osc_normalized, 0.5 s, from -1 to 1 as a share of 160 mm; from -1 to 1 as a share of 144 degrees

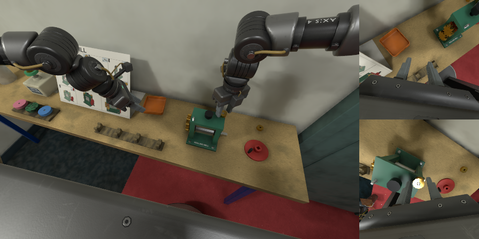R 514 -72 1031, 0 0 -100, 59 -81 0, 38. L 465 247 1046, 33 -39 -86, -76 -65 0, 41. Base. Head 12 54. Camera 122 15 1484, 57 12 -81, 21 -98 0

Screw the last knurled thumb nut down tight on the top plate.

[0.010, -0.029, 0.227, 0.001, -0.001, 0.170, 0.31, 0.000, 0.000, 0.000, 0.000, 0.000, 0.000, 0.26, 0.000, 0.000, 0.000, 0.000, 0.000]
